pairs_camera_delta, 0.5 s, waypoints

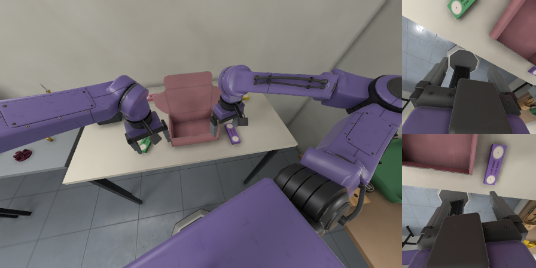R 94 -25 551, 0 59 81, 88 -39 28, 94. L -170 34 493, 0 58 81, 88 -39 28, 94. Base. Head -28 54. Camera 585, 0 -58 -81

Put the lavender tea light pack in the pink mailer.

R: position x=+77 y=+6 z=+77 rotation rx=+0.1 ry=+10.7 rz=+14.6 grip=-24 | L: position x=+0 y=+0 z=+0
